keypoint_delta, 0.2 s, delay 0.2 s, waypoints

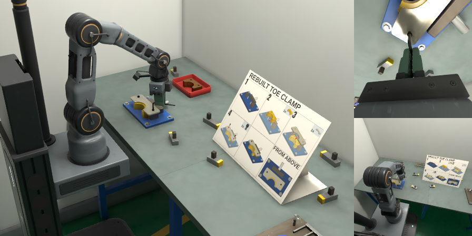R -69 893 1615, 2 100 0, 25 -1 97, 4. Base. Camera 985, 0 51 86, 100 0 0

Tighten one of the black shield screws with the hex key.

R498501492493499507502499494 B500500500
